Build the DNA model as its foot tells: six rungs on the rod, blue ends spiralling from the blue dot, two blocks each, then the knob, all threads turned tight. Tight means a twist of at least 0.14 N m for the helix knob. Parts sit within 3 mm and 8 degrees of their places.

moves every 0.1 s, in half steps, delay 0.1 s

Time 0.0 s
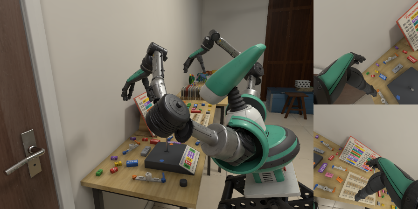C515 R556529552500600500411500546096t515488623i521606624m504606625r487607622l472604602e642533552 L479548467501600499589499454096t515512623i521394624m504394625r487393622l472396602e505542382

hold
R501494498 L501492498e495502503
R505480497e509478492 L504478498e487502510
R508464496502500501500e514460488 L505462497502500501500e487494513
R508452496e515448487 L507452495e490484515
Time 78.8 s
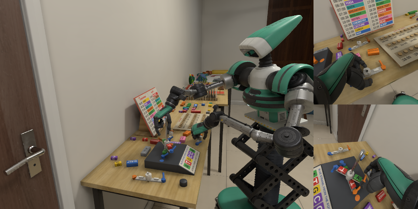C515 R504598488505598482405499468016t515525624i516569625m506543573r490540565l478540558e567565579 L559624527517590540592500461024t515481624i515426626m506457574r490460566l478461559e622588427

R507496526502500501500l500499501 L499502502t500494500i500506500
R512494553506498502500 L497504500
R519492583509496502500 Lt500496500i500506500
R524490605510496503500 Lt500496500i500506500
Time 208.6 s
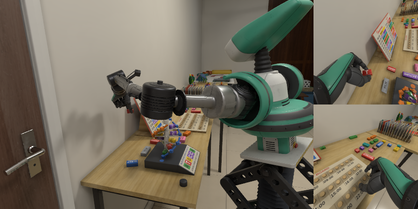C515 R590612627448585494487499599025t516519624i515574626m506544574r490541566l479539559e683542556 L464568492532593518547501412006t515469624i515439626m506456566r490458558l478459553e499532390

B507457549
B509450557
B510445563
B510441568
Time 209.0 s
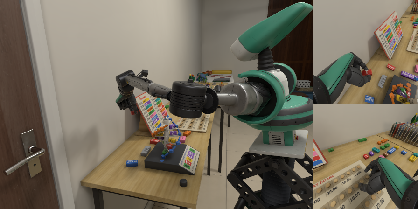C515 R574612637449585486472499596025t516519624i515574626m506544574r490541566l479539559e677542579 L471567484529593523560501420006t515469624i515439626m506456566r490458558l478459553e519532388

B511438572
B512435575
B512435575
B512436574
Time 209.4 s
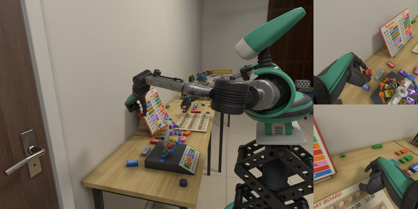C515 R548612646454585475451499587025t516519624i515574626m506544574r490541566l479539559e662542612 L482567474523593528577501436006t515469624i515439626m506456566r490458558l478459553e549532391

B512438572
B511441568
B509445562
B508451556
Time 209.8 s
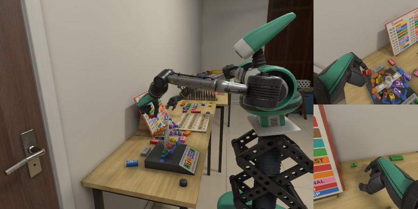C515 R522613650460585465434500575025t516519624i515574626m506544574r490541566l479539559e640542641 L493567468516593532588501453006t515469624i515439626m506456566r490458558l478459553e578532400

B507458548
B505466539
B504475529
B502484520
